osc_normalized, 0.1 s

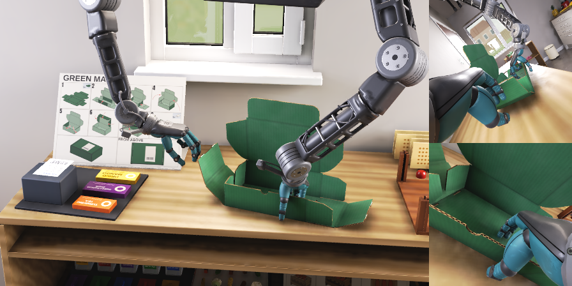R -76 -97 17, -2 12 -99, 100 -7 -3, 65, tips 15 7 125, 23 83 125, 7 91 123, -10 40 65. L -22 215 102, 7 -46 -89, -13 88 -46, 26, tips 15 -26 125, 24 -67 125, 6 -67 125, -10 -40 66. Base. Camera -1631 -410 867, 88 30 -38, 32 -95 1

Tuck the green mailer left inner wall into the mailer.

[0.000, 0.000, 0.000, 0.000, 0.000, 0.000, -0.05, 0.000, 0.000, 0.000, 0.000, 0.000, 0.000, 0.000, 0.000, 0.000, 0.000, 0.000, 0.000, 0.001, 0.002, -0.015, 0.000, -0.002, -0.003, 0.46, 0.000, 0.000, 0.000, 0.000, 0.000, 0.000, 0.000, 0.000, 0.000, 0.000, 0.000, 0.000, 0.000, 0.000, 0.000]
